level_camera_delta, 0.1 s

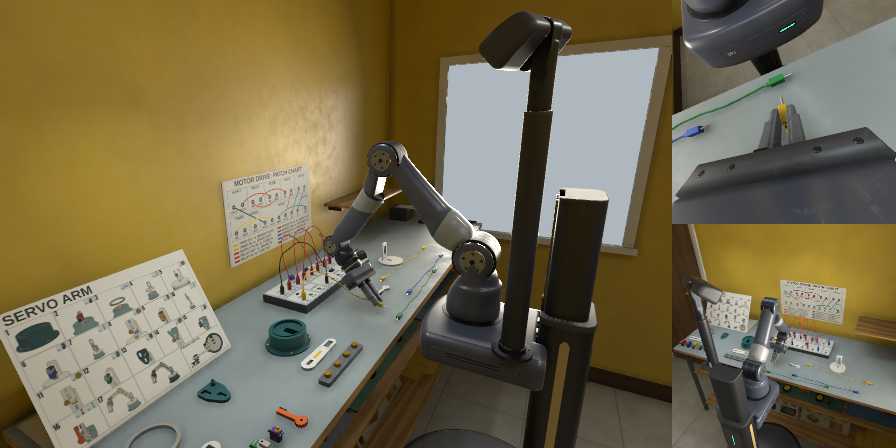R 115 568 1102, 56 71 -44, -61 0 -79, 11. Base. Camera 606, -1 27 96, 100 3 0

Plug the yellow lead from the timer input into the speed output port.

R483476512514489518489 B500500500
